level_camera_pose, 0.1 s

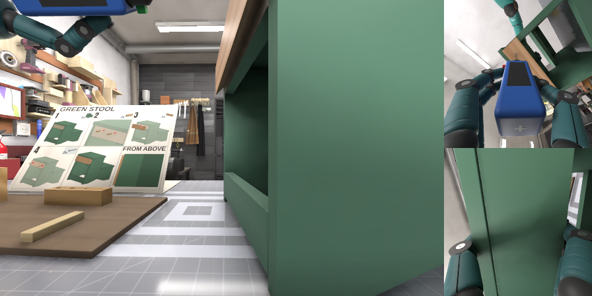R 168 -152 304, -100 0 8, 0 100 0, 94, tips 0 -58 149, 12 48 145, -12 58 149. L -134 -157 182, 100 -2 7, -3 72 70, 35, tips 0 25 145, 12 -27 145, -12 -26 146. Base. Head 25 0. Camera 1080, 0 0 100, 100 0 0
R542462326400500508500600500094t500500500i500500500m500500500 L466461295600498507497572570035t500500500i500500500m500500500 B500500500 E500500

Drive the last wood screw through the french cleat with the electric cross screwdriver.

R541462326400500508499600500079t500533501i500474500m500477504 L463461296600499508496570571020t500463481i500530490m500529490
